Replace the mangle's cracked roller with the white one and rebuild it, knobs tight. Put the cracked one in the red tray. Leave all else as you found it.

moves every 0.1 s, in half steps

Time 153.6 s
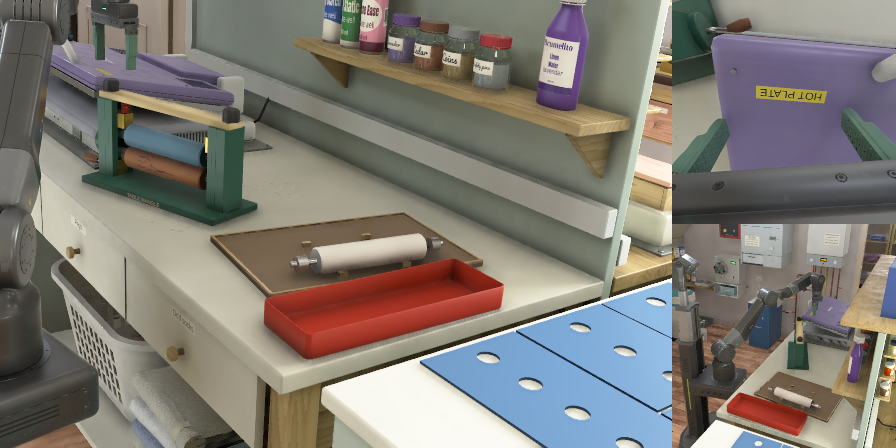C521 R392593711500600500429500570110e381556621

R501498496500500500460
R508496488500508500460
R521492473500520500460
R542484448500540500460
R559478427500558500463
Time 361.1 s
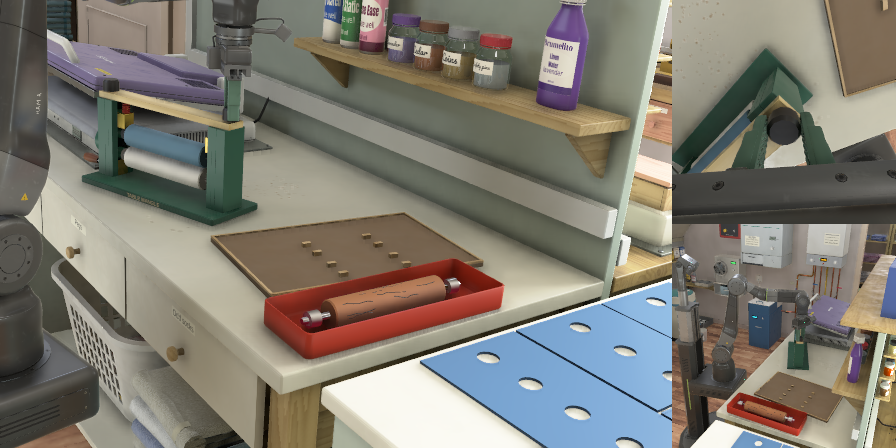C521 R464597629500600500516500401030e399525564

R498500499500612500500
R498500499500614500500
R498500499500614500500
R500500500500614500500
R500500500500614500500
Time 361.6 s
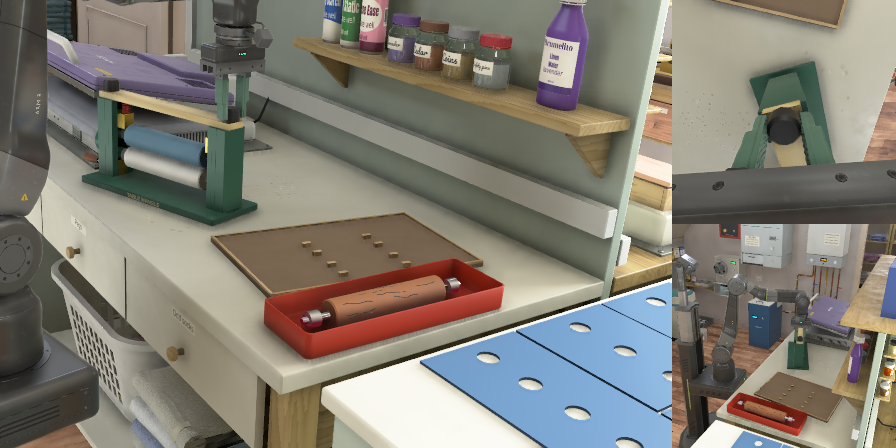C521 R464597629500600500423500437030e399525564

R500500500500614500500
R500500500500614500500
R500500500500614500500
R500500500500614500500
R500500500500614500500
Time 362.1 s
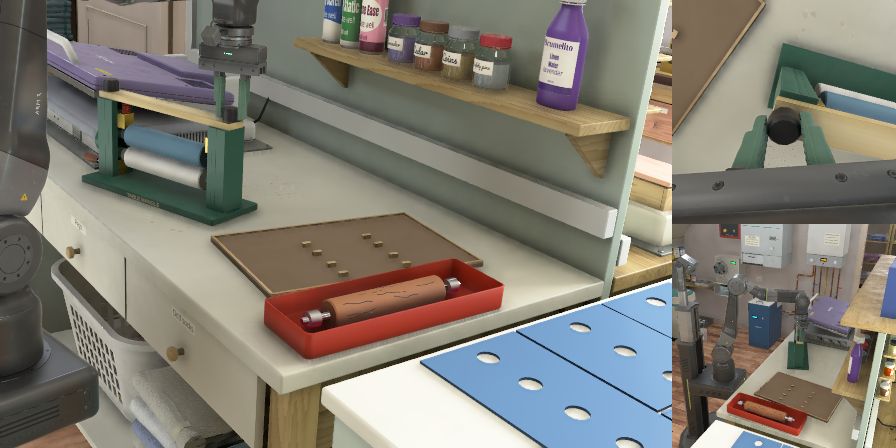C521 R463597629500600500406500535030e399525564

R500500500500614500500
R500500500500614500500
R500500500500614500500
R502500501500614500500
R502500501500614500500
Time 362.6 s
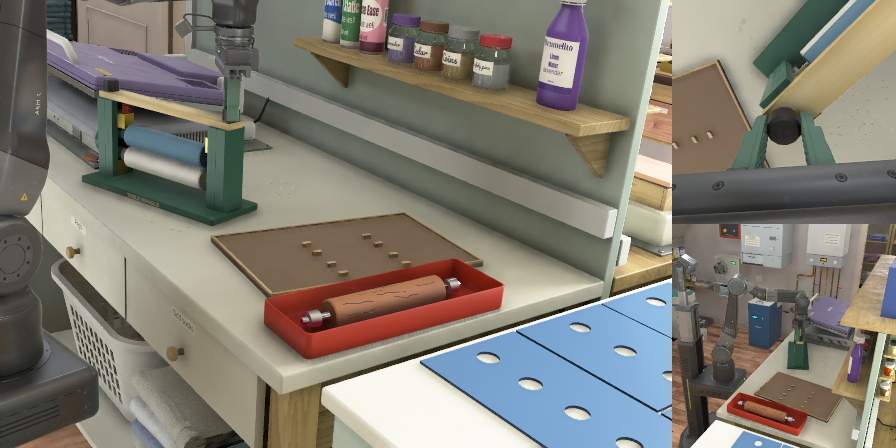C521 R463597629500600500484500599030e399525564

R502500501500614500500
R503500499500614500500
R501500498500614500500
R501500498500614500500
R501500498500612500500
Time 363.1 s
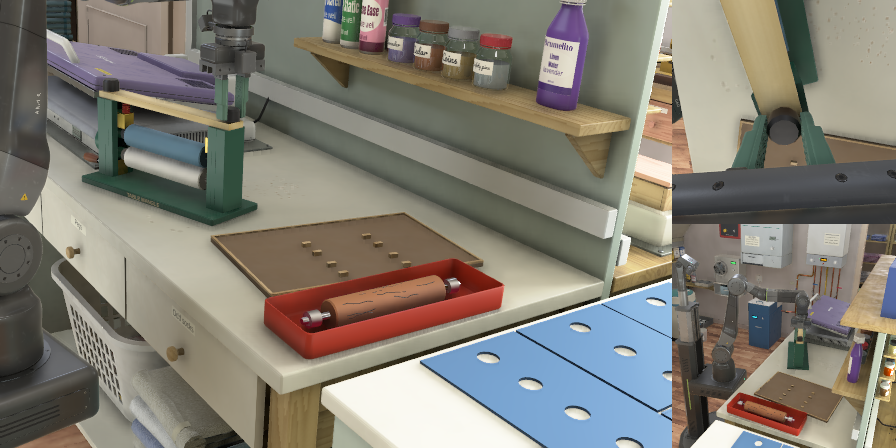C521 R463597629500600500577500564030e399525564

R501500498500606500510
R501500498500568500508
R501500498500526500500
hold
hold
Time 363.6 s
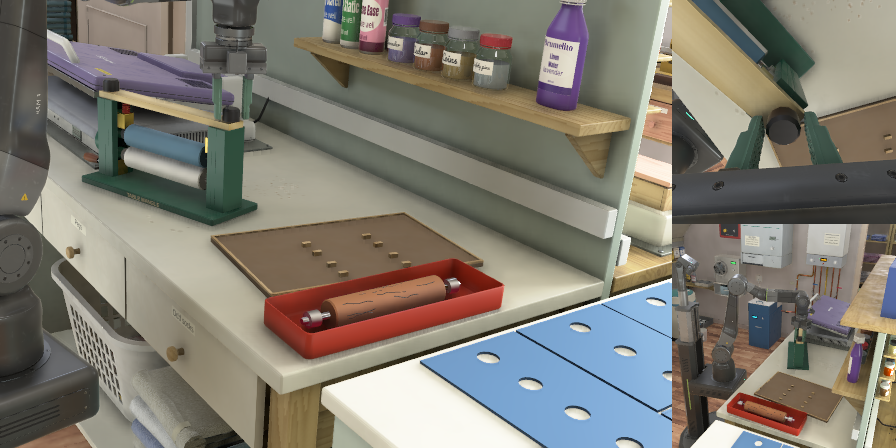C521 R464597629500600500596500528038e399525564

hold
R498498499500492500500
R498498499500454500500
R499500497500412500500
R499500497500392500500
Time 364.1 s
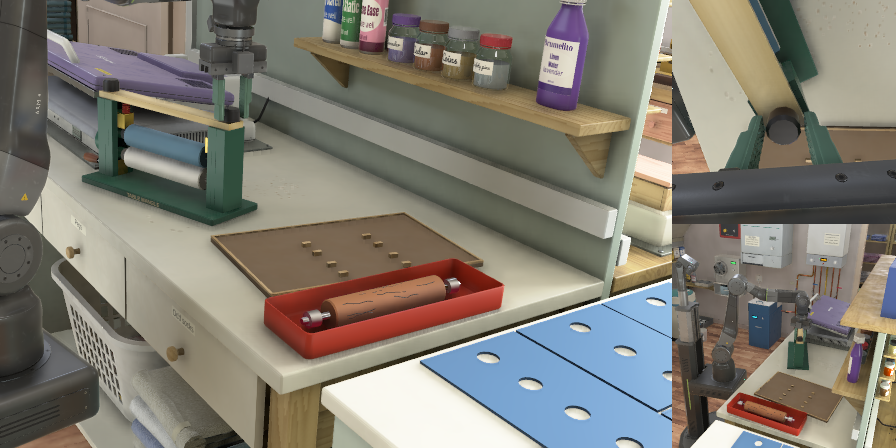C521 R464597629500600500576500565038e399525564

R501498498500388500500
R500498500500386500500
R498500499500386500500
R498500499500388500500
R499498497500388500500
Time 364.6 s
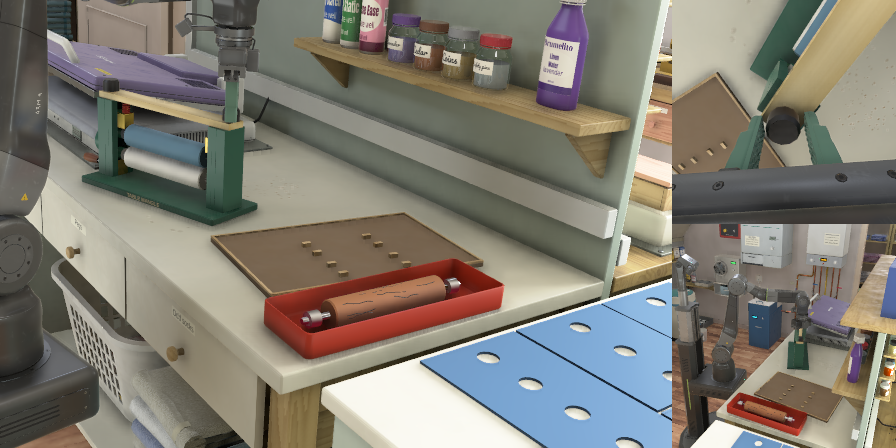C521 R464597629500600500482500598038e399525564

R499498497500388500500
R499498497500388500500
R501500498500388500500
R500500500500386500500
R498498499500386500500
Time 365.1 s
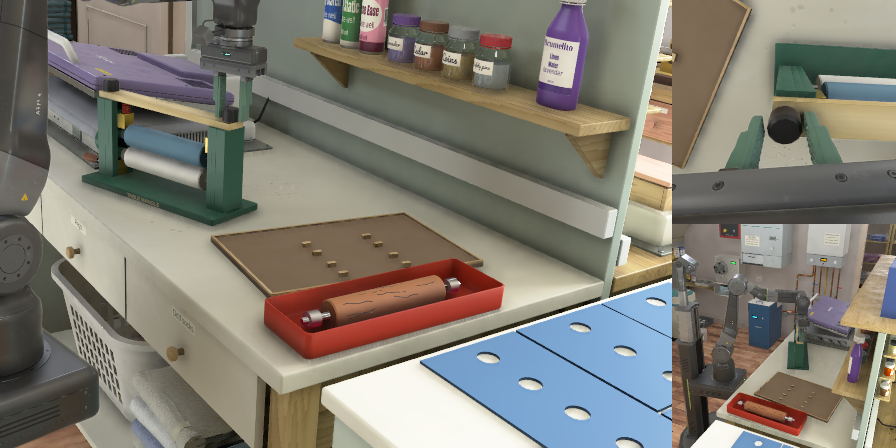C521 R464597629500600500406500535038e399525564

R498498499500388500500
R499498497500388500500
R499500497500388500500
R499500497500388500500
R500500500500388500500
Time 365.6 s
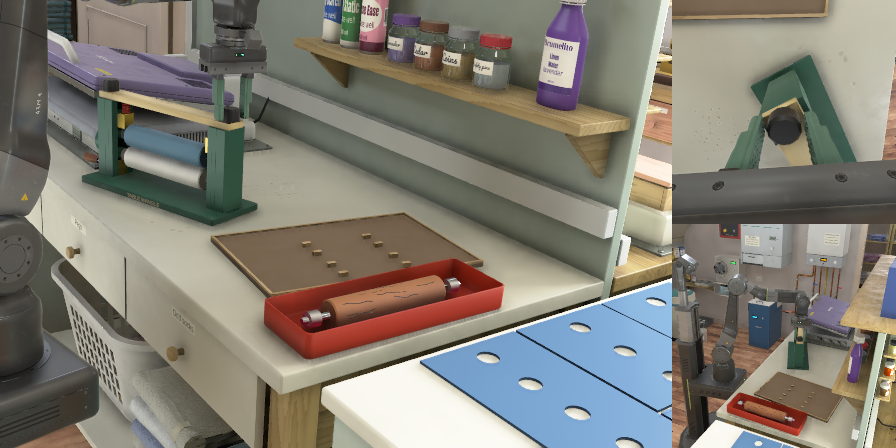C521 R464597629500600500422500437038e399525564

R500498500500386500500
R499498497502386501500
R499498497502388501500
R499500497501388498500
R500500500501388498500
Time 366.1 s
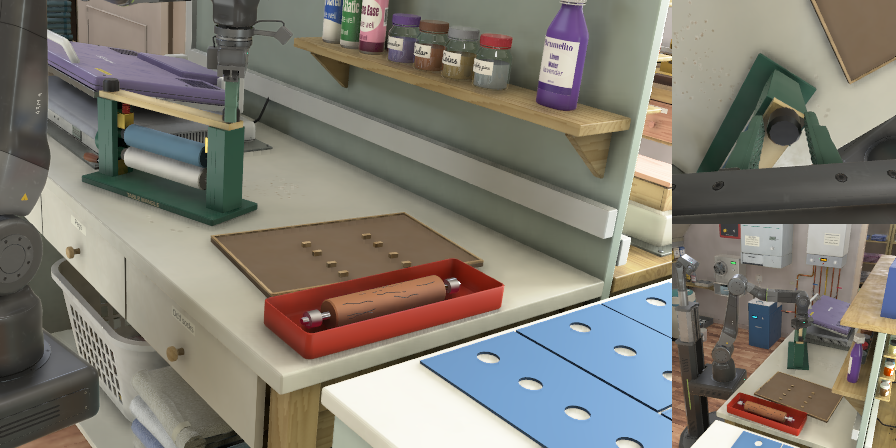C521 R464597629500600500515500401038e399525564

R498498499500394500500
R499498497500434500500
R499498497500476500500
R499500497500496500500
R500500500500500500461
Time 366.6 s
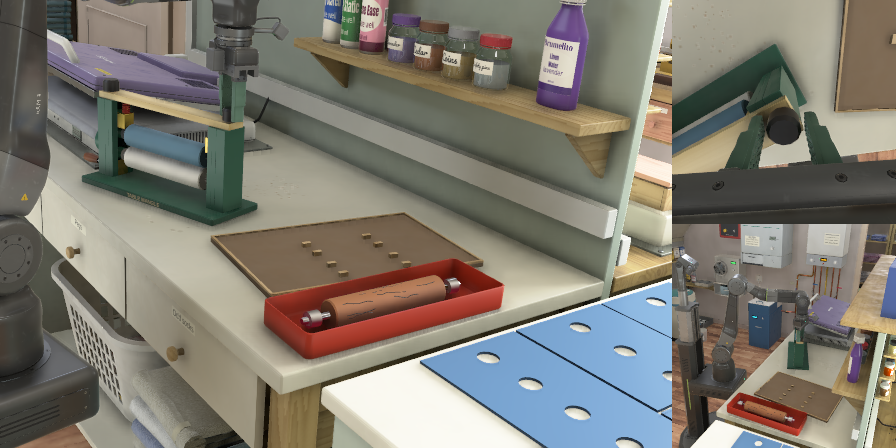C521 R464597629500600500552500415038e399525564

hold
hold
R499498497
hold
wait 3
R499498497500546500500
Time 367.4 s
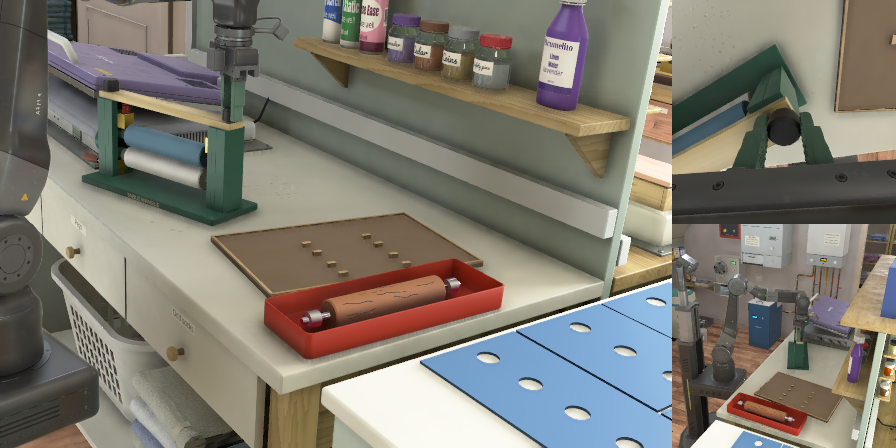C521 R464597629500600500552500415030e399525564

R499498497500592500500
R499498497500612500500
R498498499500614500500
R498498499500614500500
R498498499500614500500
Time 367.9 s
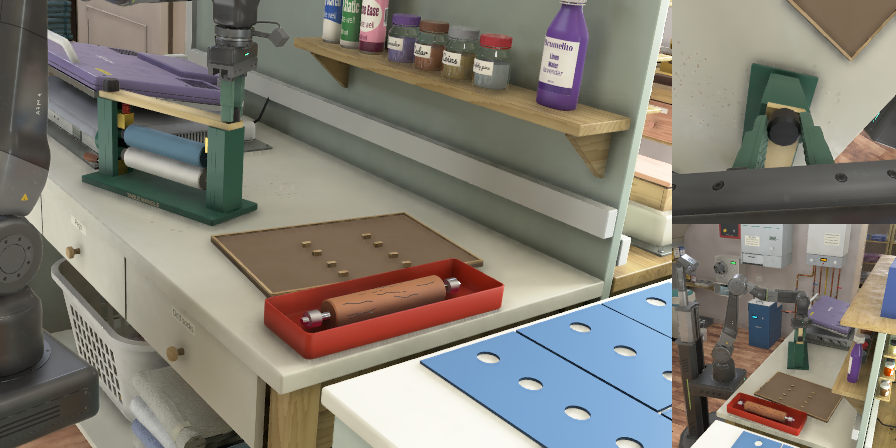C521 R464597629500600500460500408030e399525564

R498498499500614500500
R498498499500614500500
R499498502500614500500
R499498502500614500500
R499498502500614500500
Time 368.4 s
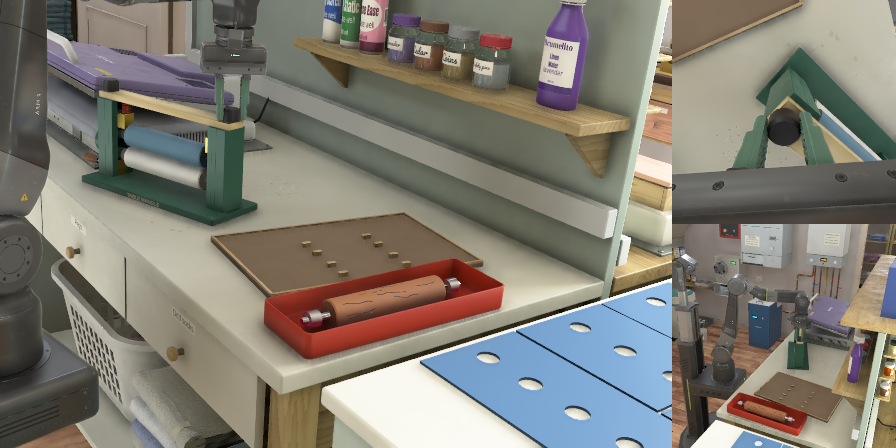C521 R464597629500600500401500488030e399525564

R499498502500614500500
R499498502500614500500
R502498501500614500500
R502500501500612500500
R502500501500612500500
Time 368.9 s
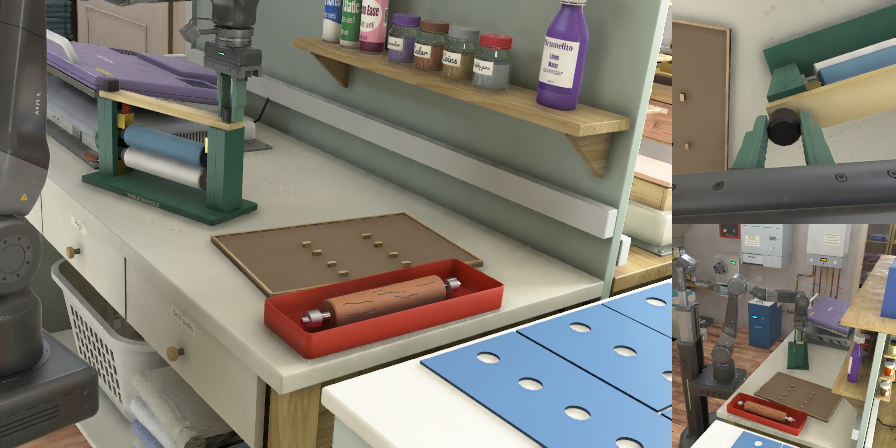C521 R463597629500600500440500580030e399525564

R502500501500614500500
R502500501500614500500
R502500501500614500500
R503500499500614500500
R503500499500614500500
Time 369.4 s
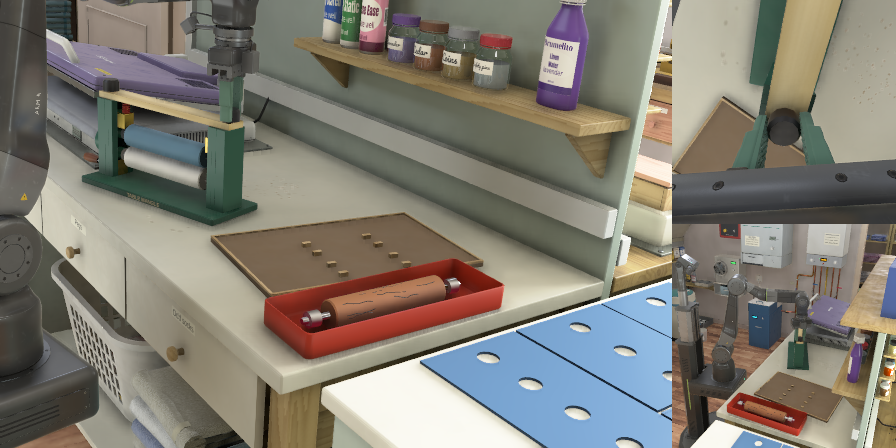C521 R463597629500600501539500592030e399525564

R503500499500614500500
R503500499500614500500
R501500498500606500510
R501500496500568500500
R501500496500526500500
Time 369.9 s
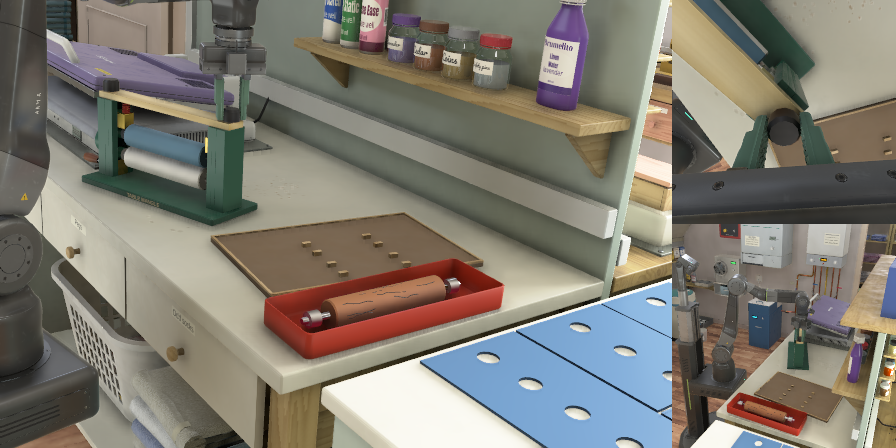C521 R463597629500600501597500526030e399525564

hold
hold
hold
R498498499500492500500
R498498499500456500500
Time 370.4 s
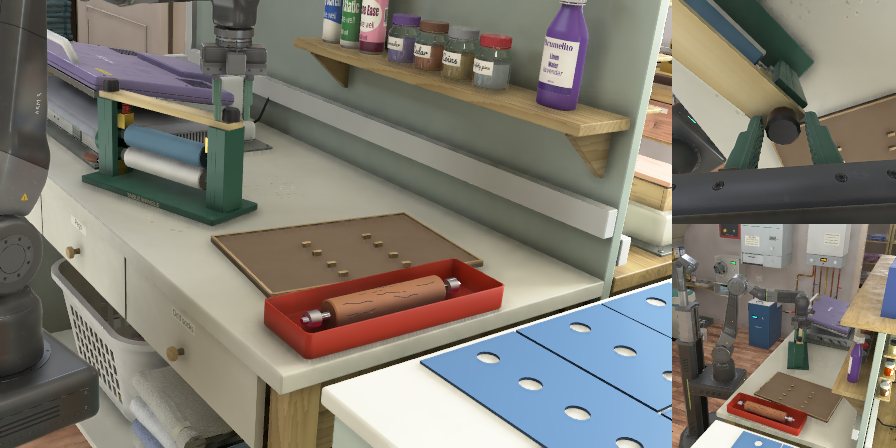C521 R464597629500600500597500526040e399525564

R498498499500416500500
R499498497500396500500
R501500498500392500500
R501500498500392500500
R498498499500392500500
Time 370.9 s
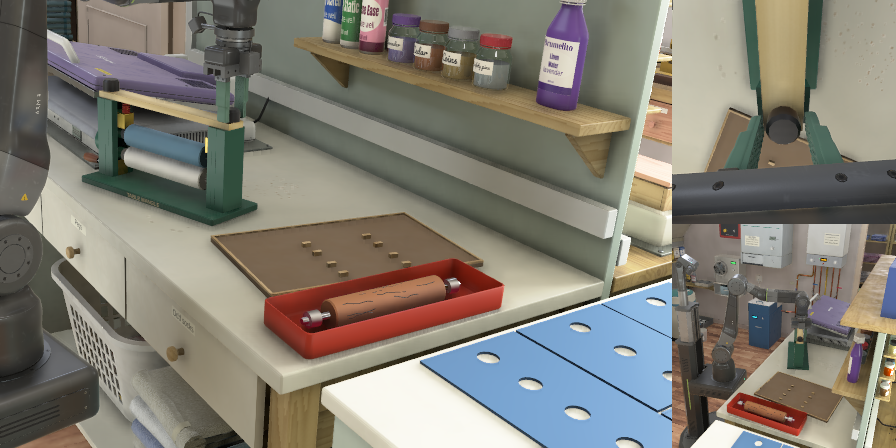C521 R464597629500600500541500591040e399525564

R498498499500392500500
R498498499500392500500
R501500498500394500500
R499500497500394500500
R499500497500392500500
